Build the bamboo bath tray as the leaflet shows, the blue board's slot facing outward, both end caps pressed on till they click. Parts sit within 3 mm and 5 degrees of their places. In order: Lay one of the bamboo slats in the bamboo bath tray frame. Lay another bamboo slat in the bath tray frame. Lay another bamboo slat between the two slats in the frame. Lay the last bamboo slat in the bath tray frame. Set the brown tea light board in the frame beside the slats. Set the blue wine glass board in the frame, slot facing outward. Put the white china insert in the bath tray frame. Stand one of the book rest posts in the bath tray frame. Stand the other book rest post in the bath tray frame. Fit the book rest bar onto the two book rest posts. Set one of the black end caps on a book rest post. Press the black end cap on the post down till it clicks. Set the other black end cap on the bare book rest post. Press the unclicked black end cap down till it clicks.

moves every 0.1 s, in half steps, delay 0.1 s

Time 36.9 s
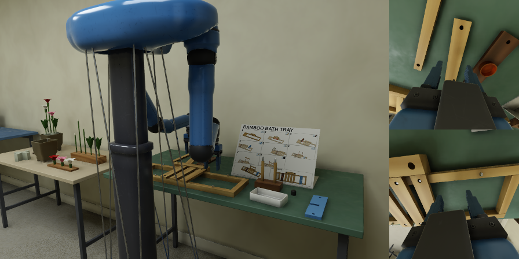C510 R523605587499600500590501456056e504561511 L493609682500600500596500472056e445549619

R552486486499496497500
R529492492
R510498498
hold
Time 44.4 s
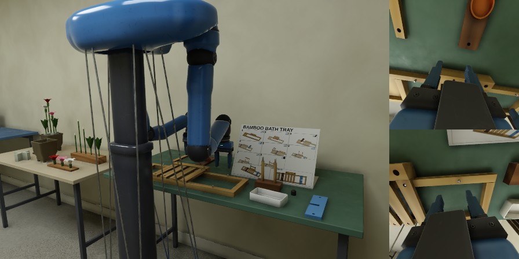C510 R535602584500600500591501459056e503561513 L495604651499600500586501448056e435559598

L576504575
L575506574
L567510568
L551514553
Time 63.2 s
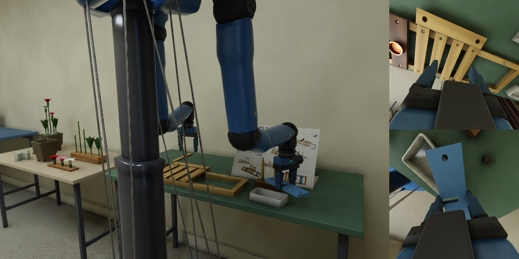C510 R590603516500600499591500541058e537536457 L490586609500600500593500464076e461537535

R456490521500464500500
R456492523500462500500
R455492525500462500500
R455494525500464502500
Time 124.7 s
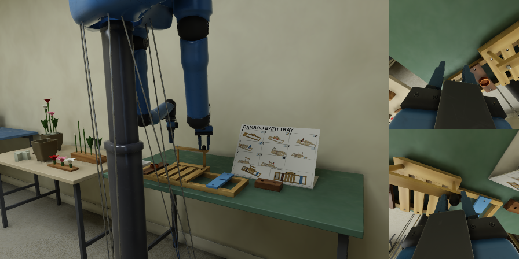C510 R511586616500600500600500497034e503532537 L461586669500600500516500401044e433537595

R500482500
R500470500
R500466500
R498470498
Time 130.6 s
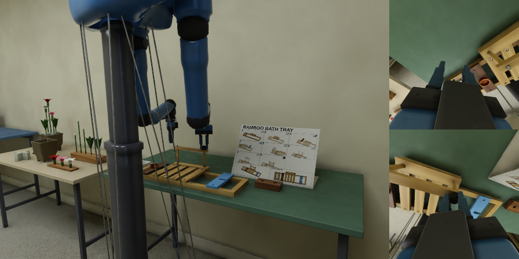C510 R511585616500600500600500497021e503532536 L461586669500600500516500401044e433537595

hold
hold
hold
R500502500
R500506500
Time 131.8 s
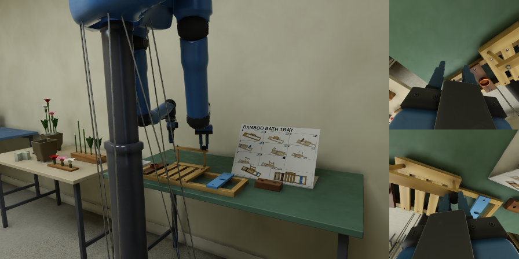C510 R511585616500600500600500497021e503532537 L461586669500600500516500401044e433537595

hold
hold
hold
hold
R500484498 L500486500
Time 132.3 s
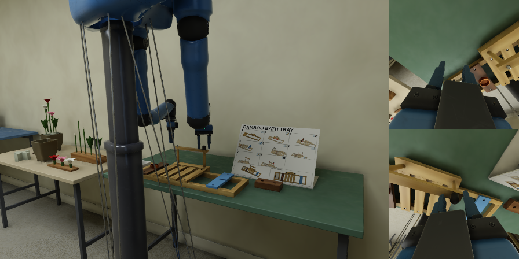C510 R511585616500600500600500497044e503532537 L461586669500600500516500401044e433537595

R500460498 L500466500
R506450491502504500500 L500450500
R514458478506512501500 L500442500
R526472456508520499500 L500452498
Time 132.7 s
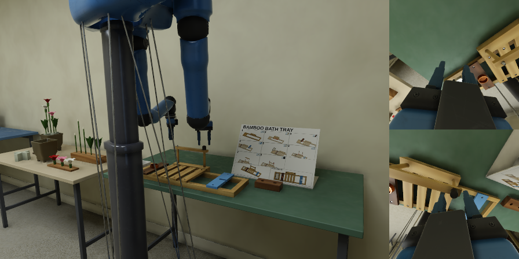C510 R512578615500600501600500496044e503532536 L461580669500600500516500401044e433537596

R538484431512524498500 L500478498
R548490417515528496500
R552492409513530496500
R553490410513530496500
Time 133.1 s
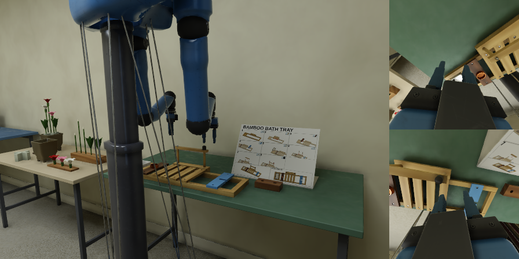C510 R520574602502599510598500478044e503536520 L461574669500600500516500401044e434537597

R553486410513530494500
R553484410513530494500
R553480410513530494500
R553476411511530492500
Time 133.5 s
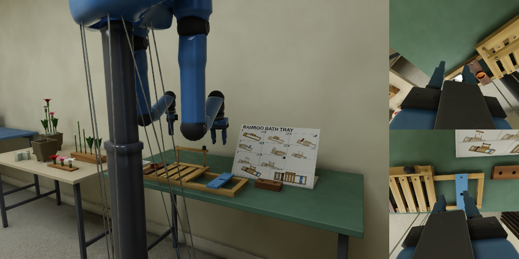C510 R531571582509598519590500457044e497537500 L461574669500600500516500401044e434537597

R553474413510530489500
R547476425510526491500
R538484439507522493500
R525492462505516493500
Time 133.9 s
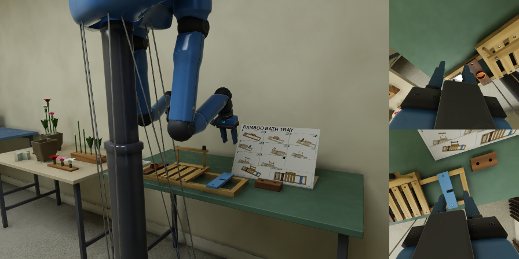C510 R542565563519595525579501438044e486534488 L461574669500600500516500401044e434537597

R511498484
hold
hold
L500498500
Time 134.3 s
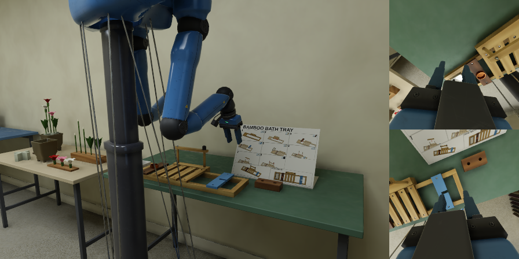C510 R545564558523594526574500433044e481532486 L461574669500600500516500401044e434537597

hold
hold
L498498500
hold
hold
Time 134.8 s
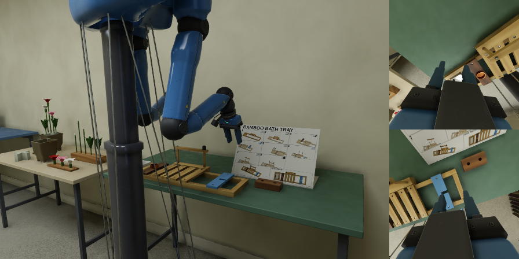C510 R546564558523594525574500433044e481533486 L461573669500600500516500401044e434537597

hold
B500500496
B499500483
B498499466
L500498500 B498498451
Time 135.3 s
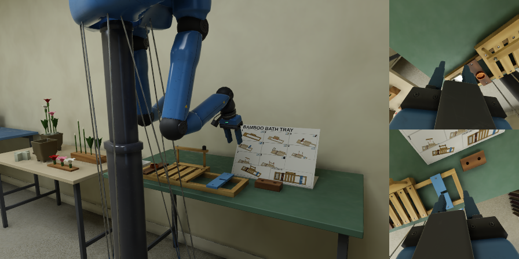C510 R546564556524594525573500432044e480533485 L464574669500600500513500401044e435537597

B497497442
B497497438
B497498439
R500498500 B497498447
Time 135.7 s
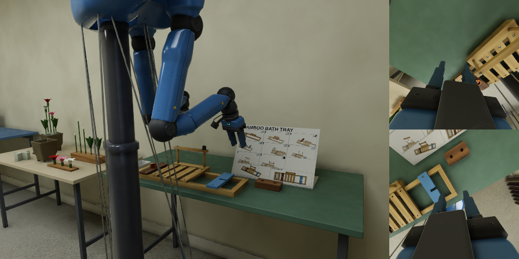C510 R548564538528594520560500420044e471533479 L486573663500600500497500400044e445537598

B497498460
B499499477
hold
hold
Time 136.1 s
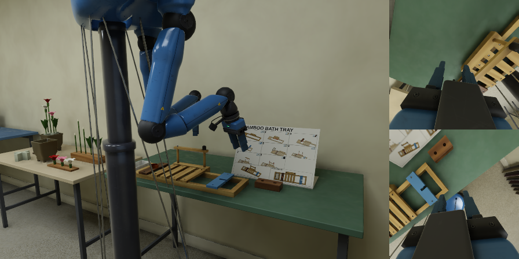C510 R547564524530594517550500413044e463533476 L501573656500600500484500401044e453537597

hold
hold
hold
hold
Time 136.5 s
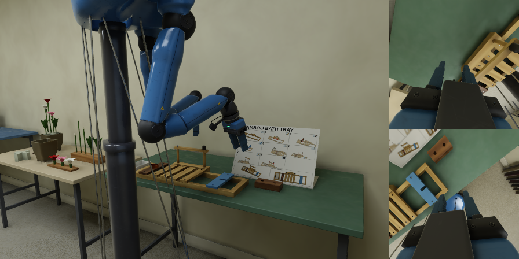C510 R547564525530594517550500413044e463533476 L501573657500600500484500401044e453537597

R500502500 L500502500
R500510500e500510500 L500510500e500510500
R500522500e500526500 L500524500e500526500
R500536500e500538500 L500536500e500538500
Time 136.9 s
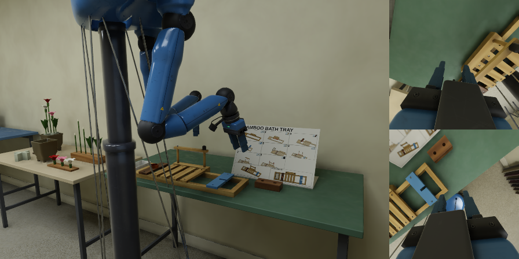C510 R547565524530594517550500413044e463533476 L501574657500600500484500401044e453537597

R500546500e498540498 L500544500e500542500
R500552500e498540498 L500550500e498542498
R500548500e498540498 L500548500e498540498
R500538500e500540500 L500540500e500540500
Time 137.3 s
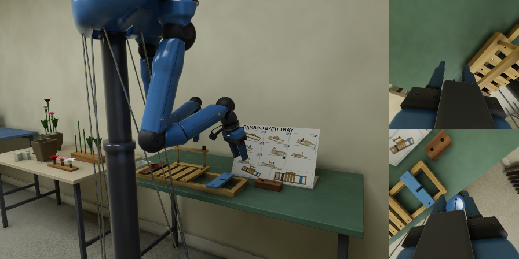C510 R547575524530594517550500413044e463542476 L501584657500600500484500401044e452546596

R500536500e500540500 L500538500e500540500
R500538500e500540500 L500538500e500540500
R500540500e500540500 L500540500e500540500
R500540500e500540500 L500538500e500540500
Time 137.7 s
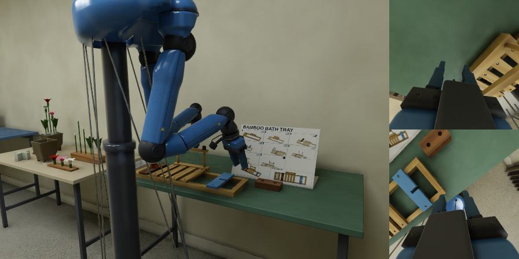C510 R547584524530594517550500413044e463551476 L501593657500600500484500401044e452555596

R500538500e500540500 L500538500e500540500
R500538500e500540500 L500538500e500540500
R500540500e500540500 L500540500e500540500
R500538500e500540500 L500538500e500540500
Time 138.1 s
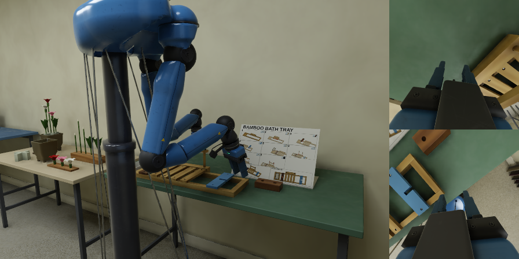C510 R547593524530594517550500413044e463560476 L501602657500600500484500401044e452564596

R500536500e500540500 L500536500e500540500
R500530500e502540502 L500528500e502540502
R500518500e502532502 L500518500e503530504
hold
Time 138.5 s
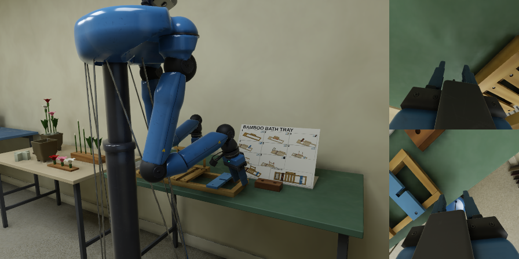C510 R547601524530594517550500413044e463568476 L501610657500600500484500401044e453573597

hold
hold
hold
hold
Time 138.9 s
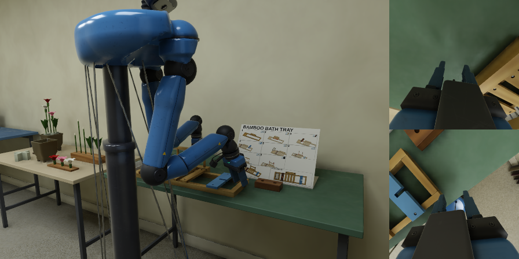C510 R547601525530594517550500413044e464570476 L501611657500600500484500401044e453574597

L522500499499502494500
L548498497498504486500
L570498495497506480500
L586498495494510477500
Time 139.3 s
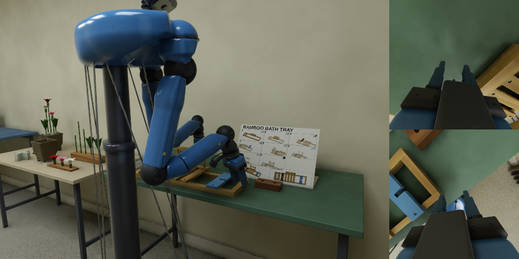C510 R547602524530594517550500413044e464570476 L508611656507600499482500402044e454574598

L598496491494512475500
L603494486494510475500
L607490484494512473500
L606488482494514473500
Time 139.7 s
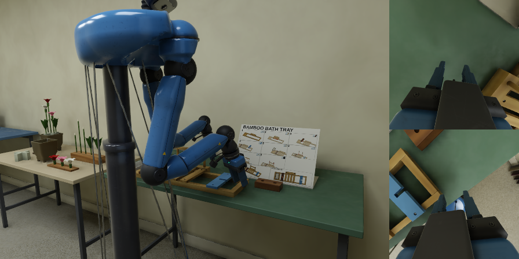C510 R547602525530594517550500413044e464570476 L530610654525597493474500403044e459573602

L605490486492512475500
L606492492493512479500
L607492496495512481500
L605492496495512483500
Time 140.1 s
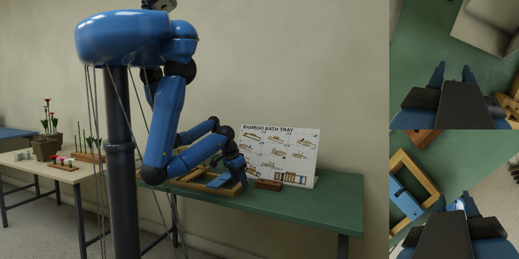C510 R547602524530594517550500413044e464570476 L553608651539591485465500406044e468570608

L604492494494512485500
L604492494494512487500
L602492493496510488500
L600492491497510490500
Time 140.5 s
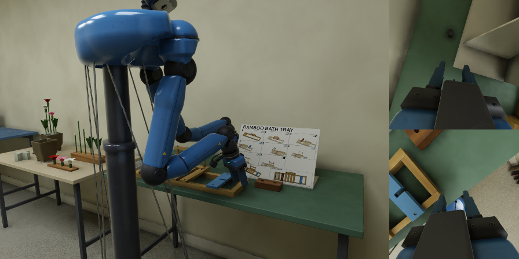C510 R547602525530594517550500413044e464570476 L576606649547585477456500410044e482564616

L597494487497512492500
L589496484499512494500
L570496479499508496500
L547498479500506498500
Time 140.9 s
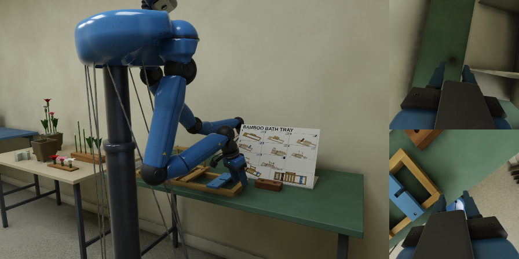C510 R547602525530594517550500413044e464570476 L596606646549582471449500414044e498553621

L524498484
hold
hold
hold
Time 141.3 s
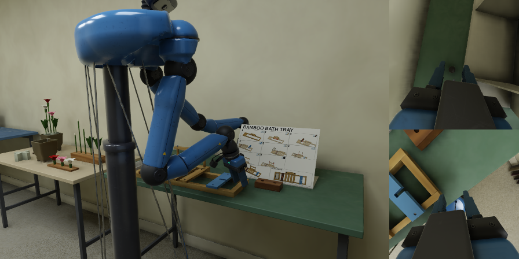C510 R547602524530594517550500413044e464570476 L601605643548582470447500415044e503548622

hold
hold
L500502500
L502502500
hold
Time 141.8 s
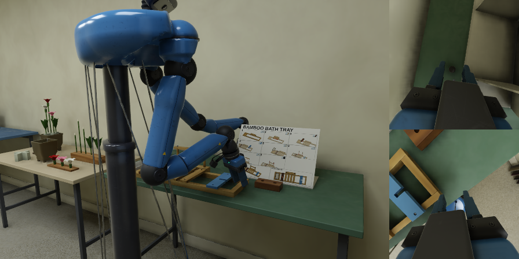C510 R547602524530594517550500413044e464570476 L601606643548582470447500415044e503548622

hold
hold
L498524500
L498546500500502498500
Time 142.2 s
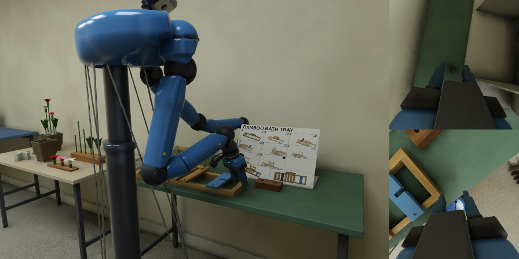C510 R547602525530594517550500413044e464570476 L601606644549582470447500415044e503548622

L500550500
L500544500
L500534500
L500526500
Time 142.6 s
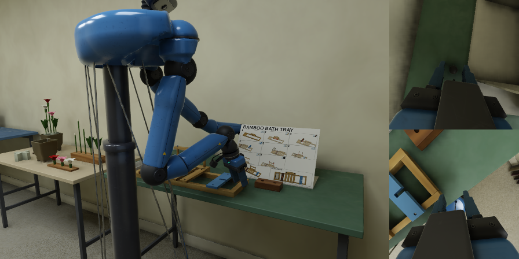C510 R547602525530594517550500413044e464570476 L601617643549582469447500415044e506545623

L500512500
hold
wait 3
L500500500500500500460
L500500500500500500460
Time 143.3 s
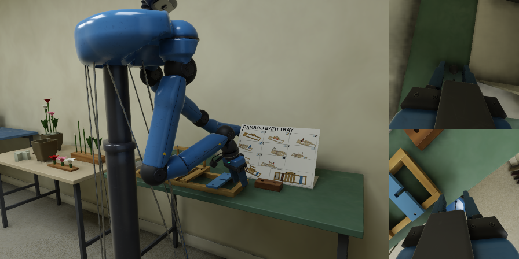C510 R547602525530594517550500413044e464570476 L601619643549582469447500415044e507543624

L500500500500500500460
hold
L500498500500500500468
hold
